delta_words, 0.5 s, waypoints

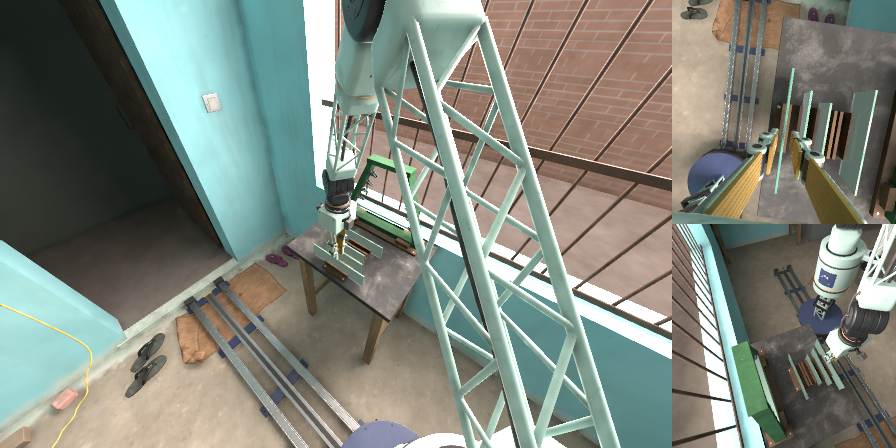R 5 712 609, 0 100 0, 64 0 77, 24. Base. Camera 849, 0 68 74, 100 0 0

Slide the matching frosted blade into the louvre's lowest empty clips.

R down 51 B500500500
